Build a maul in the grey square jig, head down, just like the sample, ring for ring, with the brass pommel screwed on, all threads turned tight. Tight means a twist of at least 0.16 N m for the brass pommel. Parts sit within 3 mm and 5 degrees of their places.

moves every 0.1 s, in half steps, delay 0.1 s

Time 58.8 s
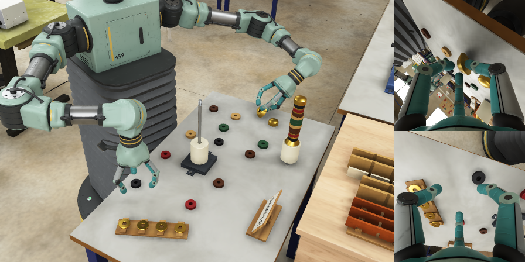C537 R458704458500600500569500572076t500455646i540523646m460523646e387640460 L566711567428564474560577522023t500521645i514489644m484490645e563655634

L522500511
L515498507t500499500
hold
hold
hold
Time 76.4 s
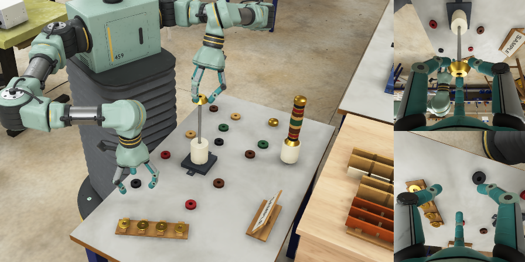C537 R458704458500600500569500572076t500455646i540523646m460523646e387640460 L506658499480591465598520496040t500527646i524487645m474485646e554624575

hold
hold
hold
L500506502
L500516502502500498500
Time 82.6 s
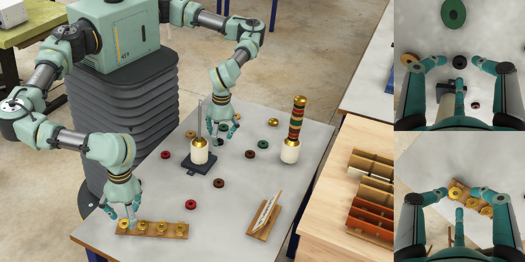C537 R454711429500600500600500493053t500466646i530517646m470517646e388646455 L522714523500600500598500517055t500535646i531482647m469482647e550645587

R500502502500502500500
hold
R500496502
hold
hold
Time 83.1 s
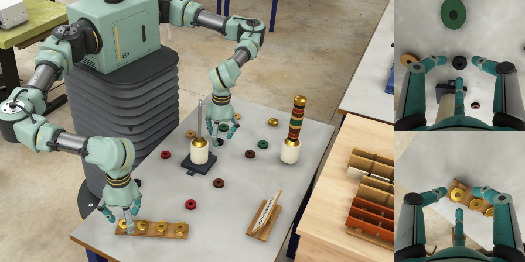C537 R453712429500600500600500491054t500465646i530518646m469518646e388646455 L522714523500600500598500517055t500535646i531482647m469482647e550645587

hold
R501502504 L501504504t500496500i496502500m504502500
R499508504t500503500i495497499m505497499 L501510504i496503500m505503500
R499516504t500501500i499499500m501499500 L501516504t500496500i496503500
R500518502t500504499i494497498m506496498 L500518502i496502499m504502499
R500514502t500499501i501501501m499501501 L500514502t500494498i492504497m508504497
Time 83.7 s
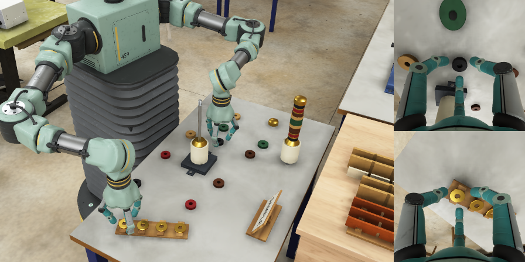C537 R453715429500600500600500491049t500467646i528516646m472516646e388647455 L522716524500600500598500517045t500531646i526485647m474485647e550646588

R500506502 Lt500499500i498501499m503501499
Rt500498501 Li501499501m499499501
hold
Ri501500500
hold
Li501500500
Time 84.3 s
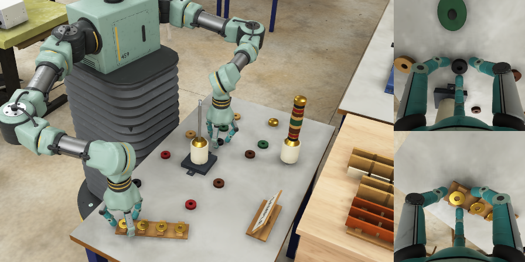C537 R453716429500600500600500491052t500466647i529517647m471517647e388648455 L522717524500600500598500517043t500530646i526485647m475485647e550647587

hold
R498496502
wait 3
L500500502t500497501i496502500m504503500
L500502502t500496501i496503500m505503500
Lt500495500i496503500
Lt500494500i496503500m505503500
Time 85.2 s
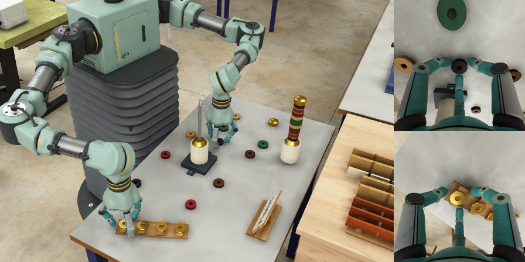C537 R453716429500600500600500491052t500466647i529517647m471517647e388648455 L522717523500600500598500517036t500527647i523487647m478487647e550647587

Lt500494498i494503498m506504498
L499498504t500485494i481510491m519511491
L499484504t500482492i478512488m522513487
L500460500t500488495i485509493m516509492
L502426488t500488495
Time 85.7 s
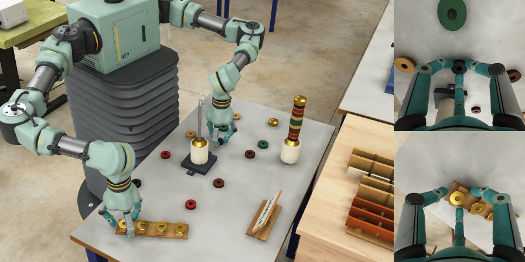C537 R453716429500600500600500491052t500466647i529517647m471517647e388648455 L522716523499600500598500517026t500521646i519489646m482490646e550646587

R500496502 L505400474t500489495
L503384464m514508493
L502376458
L497372455
L493370452i486508493
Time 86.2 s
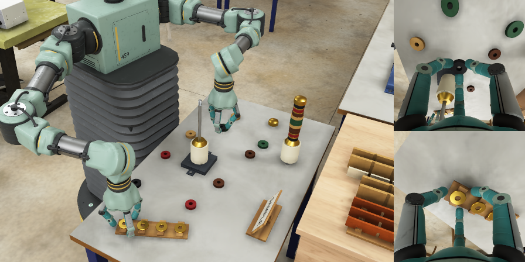C537 R453716429500600500600500491052t500466647i529517647m471517647e388648455 L523692516500600500598500517027t500521646i519490646m482489646e547630582

L487370453
L481372451
L472374454t500490496
L464376454
L456378457
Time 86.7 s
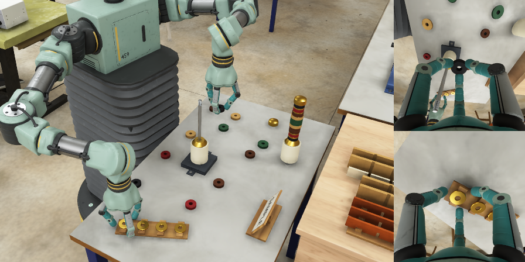C537 R453716429500600500600500491052t500466647i529517647m471517647e388648455 L519665505499600500598501517027t500521646i519490646m482490646e537612573

L447384459
L439400466i487507494m513508494
L440422476
L452454486
L469478494
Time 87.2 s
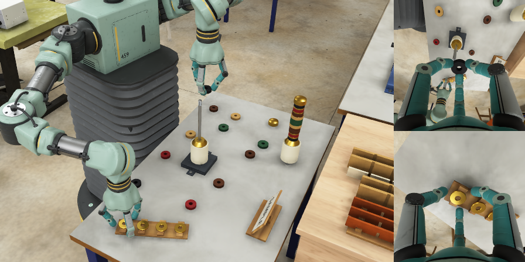C537 R453716429500600500600500491052t500466647i529517647m471517647e388648455 L507646497500600500598500517027t500521646i519489646m482490646e523599565

L484494499
L491498502
hold
hold
hold
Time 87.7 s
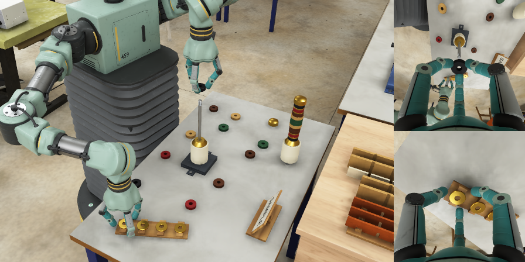C537 R453716429500600500600500491052t500466647i529517647m471517647e388648455 L505645497500600500598500517027t500521646i519489646m482490646e522598564

Lt500491496i488507494m512507494
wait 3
L501498504
Lt500490496i487507494m513508494
hold
hold
L499512506
L499526506
L499536506
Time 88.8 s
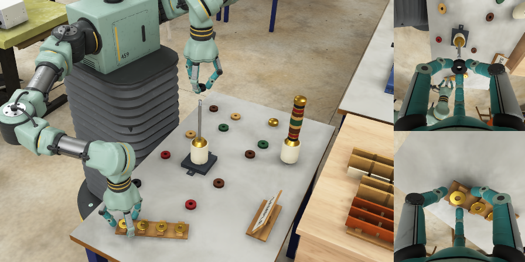C537 R453716429500600500600500491052t500466647i529517647m471517647e388648455 L505647497500600500598500517027t500521646i519489646m482490646e523600564

L501538504
L499534504
L499528504t500491496i488507494m513507494
L499522504
L499520504
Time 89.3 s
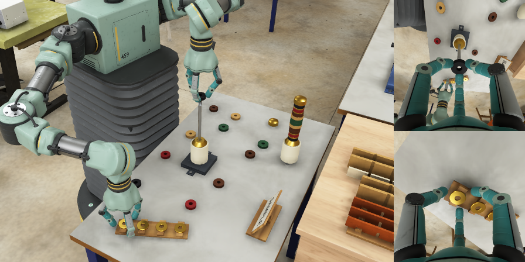C537 R453716429500600500600500491052t500466647i529517647m471517647e388648455 L505654497500600500599500517027t500521646i519489646m482490646e526604564

L499528504
L499542504
L499566504
L501586504
L499590504e518568493
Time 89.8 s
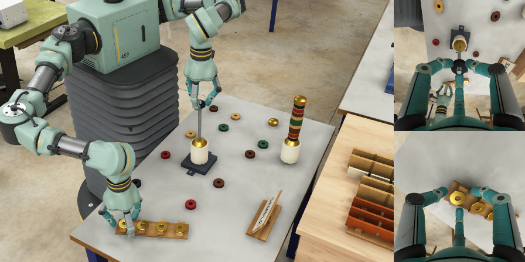C537 R453716429500600500600500491052t500466647i529517647m471517647e388648455 L505664497500600500598500517027t500521646i519490646m482490646e529612564

L499578504e512564490
L499556504
L499536504
hold
hold
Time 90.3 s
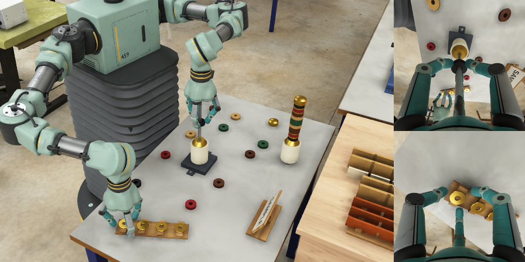C537 R453716429500600500600500491052t500466647i529517647m471517647e388648455 L505678497499600500598501517027t500521646i519489646m482490646e531621563

hold
L499498504
hold
Rt500505500i496498500m504497500 Lt500493497i491506496m510506495
R499496504500502500500t500513500i489494500m511493500 Lt500497499i497502499m504502499
Rt500507498i491495497m509494497 L499494504t500501500i501500500m499500500
Rt500508497i488493495m512493495 L499480504t500502500i502499500m498499500
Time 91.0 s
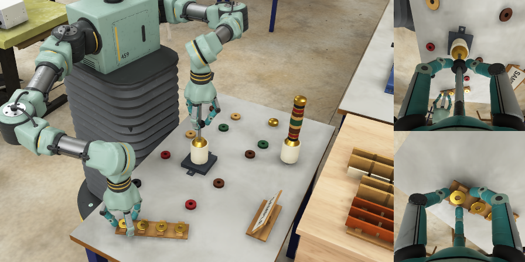C537 R453716429500600500600500491035t500475647i523513647m478513647e388648455 L505678497500600500598500517029t500522646i520489646m481489647e531621563

Rt500509497i488493495m512493495 L499458504t500503500i503498500m497498500
R500496502500498500500t500511497 L499426504t500504500i503498500m497498500
Rt500511497i491492498 L498398508t500511500i509494500m490494500
Rt500511496i491490496 L497380514
R499496504t500512495i489489494m507495497 L498376522
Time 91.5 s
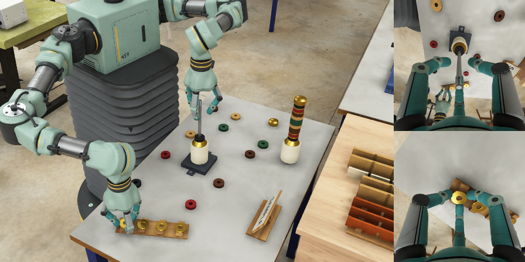C537 R453716429500600500600500491027t500477646i519513646m484510644e388648455 L505663498500600500598500517047t500532646i527484646m473484647e529610564

R501486504i488487493m508494496 L498394532t500503500
R504472509t500513494i488487492m509493495 L497422544
R513450519498496500500t500514494i487486492m509492495 L497464558
R522434533498492500500t500515494i486485491m510492495 L496502571
R535418550500488500500 L496542581
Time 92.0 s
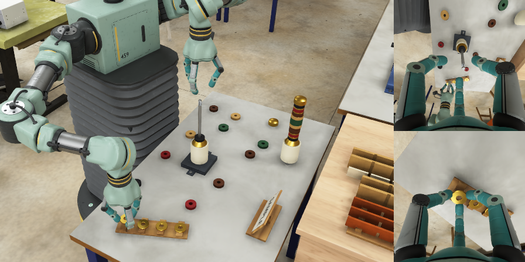C537 R455709431500600500600500493026t500477646i519512646m485509644e389645455 L504649507500600500598500517054t500535646i530483646m470482647e531601572

R545406562500486500500i487485491m509493495 L495572589
R551400571500486500500i487486492m508493496 L494592591500500500500
R554400576500486500500t500515493i488486492m507494496 L494600591
R554402578500486500500t500515494m506494497 L495604589e553588541
R556404578500484500500t500514494i489486493 L493602588
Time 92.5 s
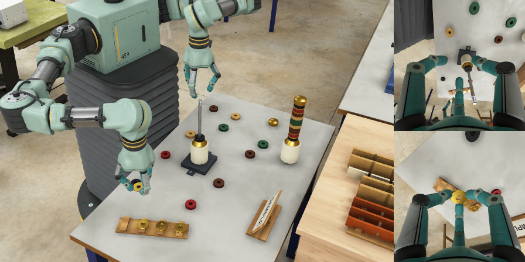C537 R466689445500600500600500503026t500476646i519511646m485509644e396636454 L504668525500600499598500517054t500535646i530483646m470482647e545614582

R557406581500484500500e569446503 L492596590
R559408583502484500500m505494497e570440508 L493586588
R559410585500486500500i489487493e575444511 L495564578
R560414587500486502500m504494497 L496542562
R562416588500484500500 L497518538
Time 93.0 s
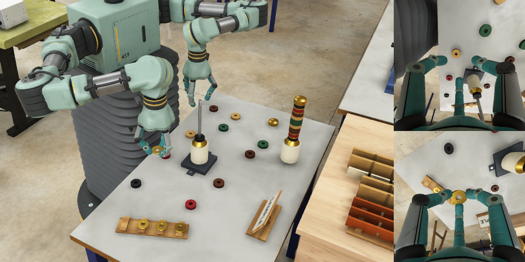C537 R479670462500600499599500515026t500476646i520511646m485508645e410624455 L502685542500600499598500517054t500535646i530483646m470482647e552628591

R564418588502484500500 L498508520
R564422590500484500500
R565424592500486500500t500515493i490486493m504495498
R567428595500486500500
R567434595500486500500
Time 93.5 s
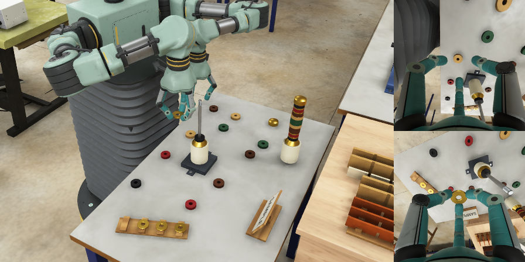C537 R493654481500600500597500526027t500476646i520511646m484508645e428613462 L502686544500600500598500517054t500535646i530483646m470482647e553629593

R562446590500486500500
R554460578500488500500
R540478557500492498500t500516493i489486492m504494497
R524494535500494498500
R511500516
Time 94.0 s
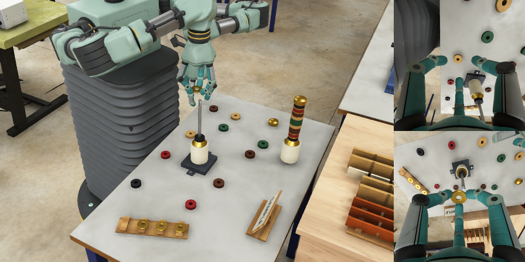C537 R504647496500600499594500533027t500476646i520511646m484508645e442607470 L503686544500600500598500517054t500535646i530483646m470482647e553629593

R503502507
hold
hold
Rt501517492i489485492
hold
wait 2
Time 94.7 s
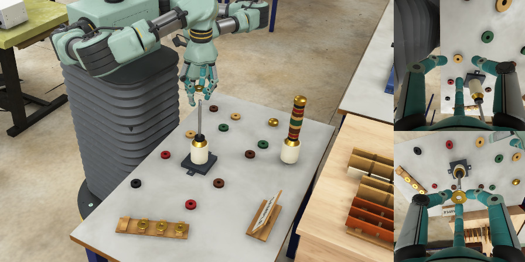C537 R505647497500600500594500534027t500476646i520511646m484508645e442607470 L502686544500600500598500517054t500535646i530483646m470482647e553629593

hold
R498498502 L496498499
hold
Rt501518492i488485492m504493497
hold
R497498504
hold
R498500502t501517492
R502510500493500495500
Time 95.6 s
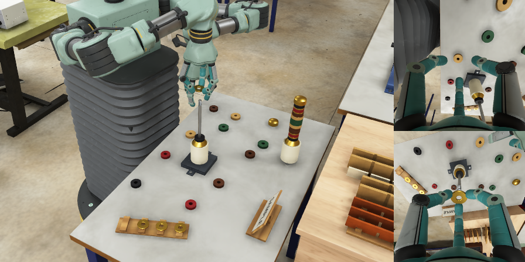C537 R505648497500600500594500534027t500476646i520511646m484508645e442608470 L502686544500600500598500517054t500535646i530483646m470482647e553629592

R504522499487500491500
R504534501487500491500
R500538502
R500532502
R498526502
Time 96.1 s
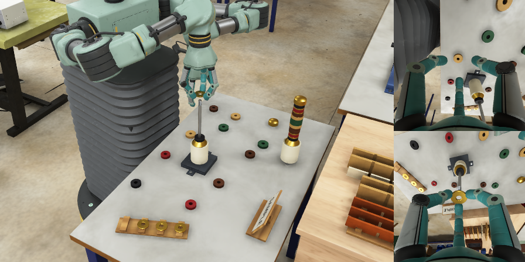C537 R505654496504600494594498534027t500476646i520511646m484508645e442612469 L502686544500600500598500517054t500535646i530483646m470482647e553629592

R498520502
R498522502t501518492i487485492m503494498
R500528502
R500540502
R498562502
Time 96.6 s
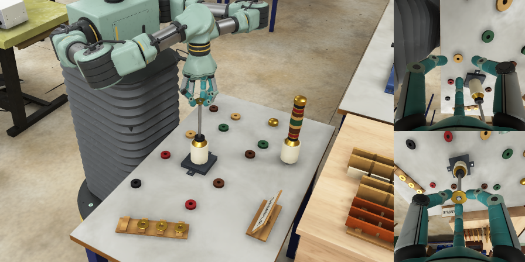C537 R505659496504600493594498534025t500478645i520511646m483505645e443616468 L502686544500600500598500517054t500535646i530483646m470482647e553629592

R498582502t501509496i486490492m513499494
R498590502t501499501i492503498m516497493
R497590504t500498502i495507501m514498496
R499582504t500499502i495507501m509501500
R502532500t500491505i510509507m491507506 L502498500
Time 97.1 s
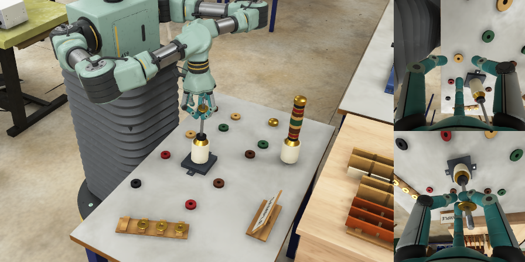C537 R505677496504600493594498534006t500487642i509502641m491504641e443629466 L502686544500600500599500517054t500535646i530483646m470482647e552629592

Rt500492504i512510507m488508507
Ri513510506m487508506
Ri504504501m495503502
Ri500500499m500500499
Ri497498499
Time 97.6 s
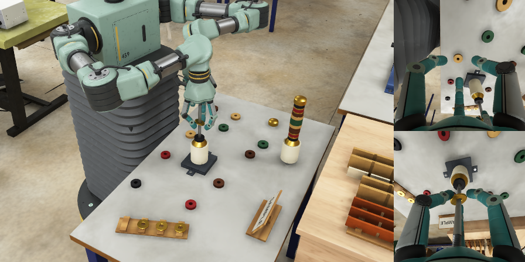C537 R505679496504600493594498534030t500479647i521513648m479512648e443629465 L502686544500600500598500517054t500535646i530483646m470482647e553629592

Ri498498499m502499499
hold
hold
hold
Ri498499499
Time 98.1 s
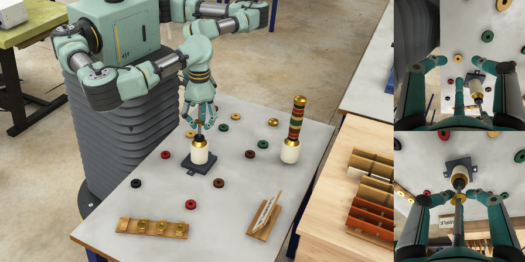C537 R505679496504600494594498534028t500479647i519511647m481511647e443629465 L502686544500600500598500517054t500535646i530483646m470482647e553629592

Ri498498499
Rt500496500i502500499m497502500
Rt500486499i510505499m489506500
R498498502t500485500i514508499m488507500 L498498502500502500500
Rt500490500
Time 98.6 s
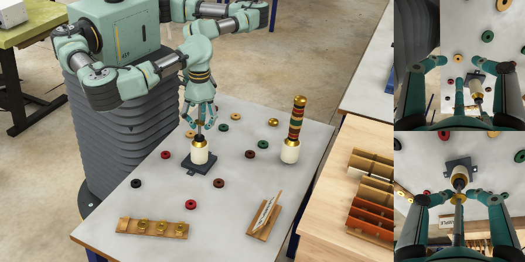C537 R505679496504600494594498534040t500471647i524513646m476514647e443629465 L502686544500600500598500517054t500535646i530483646m470482647e553629592

R498494502i505503500 L498498502500500500500
R498478502
R498454502500502500500
R496420501500504500500i499500501
R490390500500508500500
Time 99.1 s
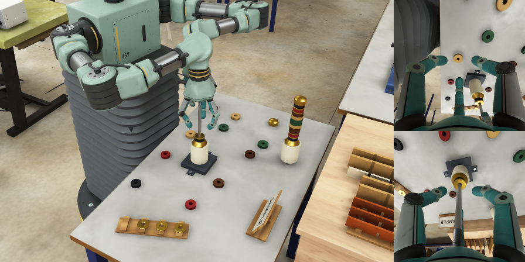C537 R505675496504600493594498534056t500464647i531518646m469518647e443625466 L502686544500600500599500517054t500535646i530483646m470482647e553629592

R480370496502510500500 L493498495
R467364491502512500500 L485502483
R449370482502512500500 L471512460
R430384472502512500500 L459524441
R414412459502512500500 L446536422
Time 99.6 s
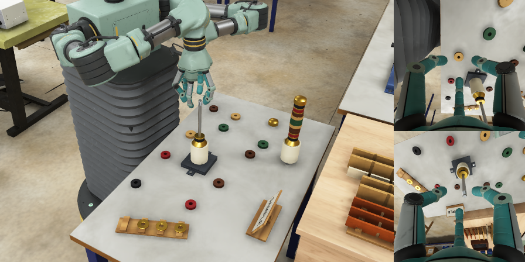C537 R499648494504600494596498526055t500464647i531518647m469518647e435607467 L499688540500600500599500517054t500535646i530483646m470482647e550631586

R405442445502512502500 L438542412
R400482429502510502500 L435548408
R402514419502510502500 L437552408
R410544411502512502500 L438556410
R422564407502512502500 L439560415
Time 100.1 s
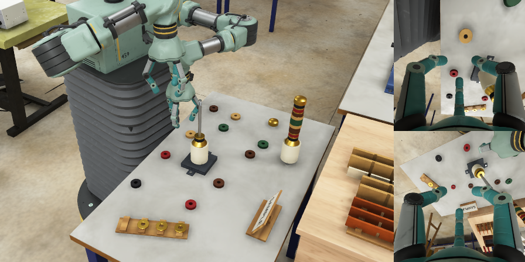C537 R479641480503600496598498518055t500464647i531518647m469518647e413606460 L487698521500600501599500517054t500535646i530483646m470482647e536638566

R437580408502512502500 L444560424
R451590409502512500500 L454562436
R461596411502512500500 L468554455
R471600411502512500500 L482544476
R479604412502512502500 L493526493
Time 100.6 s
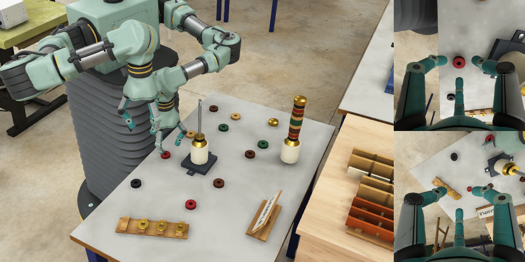C537 R467660460502600498600498509055t500464647i531518647m469518647e397620455 L476711506500600501599500517054t500535646i530483646m470482647e524646556

R484608413500512502500
R492610415500512500500
R496612418500512500500
R501614421500512500500
R506618426500512500500
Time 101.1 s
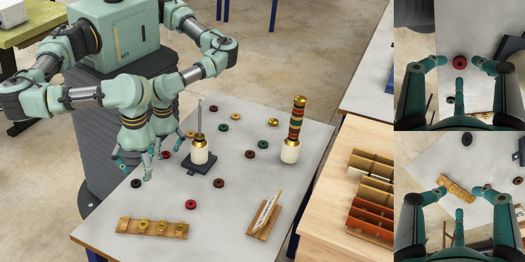C537 R464684441500600499600500500055t500464647i531518647m469518647e395633454 L476714505500600500599500517054t500535646i530483646m470482647e524648556

R511618435500512500500 L500498502
R510614447500512500500
R509596465
R505572483500506500500
R503540496
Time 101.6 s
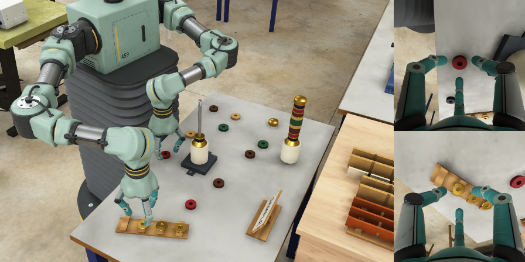C537 R466708428500600500600500493055t500464647i531518647m469518647e401644454 L476714505500600500599500517054t500535646i530483646m470482647e524648556

R500516500
hold
R500498502
hold
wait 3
R501494504 L501496504
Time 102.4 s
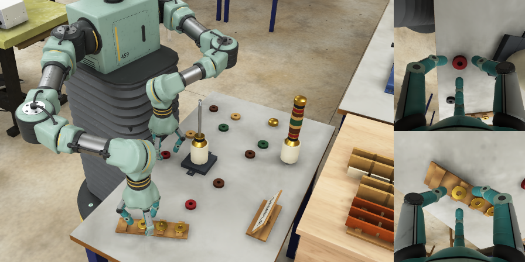C537 R466712428500600500600500492055t500464647i531518647m469518647e401646454 L476714505500600500599500517054t500535646i530483646m470482647e524648556

hold
hold
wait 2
R501502506t500503499i497498499m503498499 L502504502t500496500i496502500m504502500
R502508509t500507498i492495498m508496498 L503510505
R504516511t500502499i497498499m503498499 L503516505t500496500m504502500
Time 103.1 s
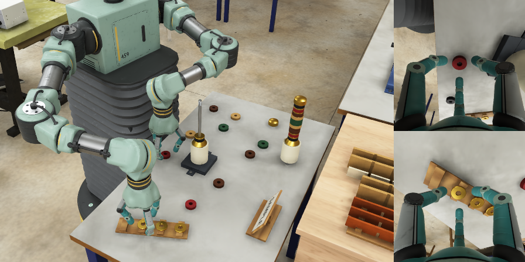C537 R467713428500600500600500492050t500467646i528517646m472516646e401646454 L476714505500600500599500517049t500532646i528484646m472484647e524648556

R502518509t500499501i501500501m499501501 L501518504t500497500i497502500m504503499
R501514506t500497501 L502514502t500491497i488507496m512507495
Lt500498500i497502500m504502499
Ri501501500 L500500502t500501501i502499501m498499501
hold
